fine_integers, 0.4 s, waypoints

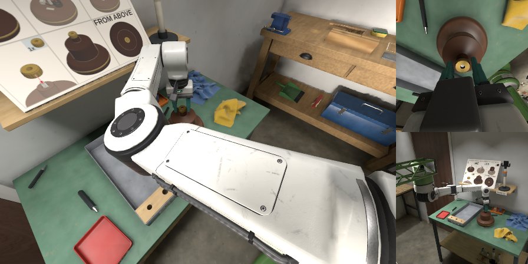R 905 -106 165, 0 0 -100, -60 -80 0, 43. Base. Head -40 53. Camera 499 148 633, 46 -38 -80, -64 -77 0
90518,-10628,16517,29821,-9843,7,4318,0,0,0,-6987,9313

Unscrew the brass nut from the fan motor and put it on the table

90495,-10629,16498,23161,-21203,-2,4317,0,0,0,-6984,9313
